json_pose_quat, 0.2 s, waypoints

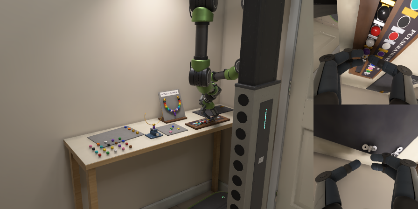R 495 -274 841, 15 15 -98, -40 91 8, 21, tips 0 -19 130, 12 18 131, -12 19 131. L 260 -92 828, -8 -26 -96, 99 10 -10, 8, tips 0 13 130, 12 -13 131, -12 -12 130. Base. Camera -921 1343 1487, 74 -61 -29, -63 -77 -1
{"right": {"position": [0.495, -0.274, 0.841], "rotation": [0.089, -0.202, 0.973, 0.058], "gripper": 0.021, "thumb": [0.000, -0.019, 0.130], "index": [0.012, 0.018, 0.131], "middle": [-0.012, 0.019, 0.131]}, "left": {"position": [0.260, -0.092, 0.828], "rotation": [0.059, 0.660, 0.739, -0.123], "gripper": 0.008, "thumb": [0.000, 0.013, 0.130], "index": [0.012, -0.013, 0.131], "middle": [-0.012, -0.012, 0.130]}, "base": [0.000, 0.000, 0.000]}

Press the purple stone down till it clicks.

{"right": {"position": [0.487, -0.267, 0.839], "rotation": [0.049, -0.406, 0.911, 0.046], "index": [0.012, 0.018, 0.130], "middle": [-0.012, 0.019, 0.130]}, "left": {"position": [0.260, -0.093, 0.829], "rotation": [0.050, 0.662, 0.740, -0.103], "gripper": 0.000, "thumb": [0.000, 0.008, 0.129], "index": [0.012, -0.008, 0.131], "middle": [-0.012, -0.007, 0.131]}}
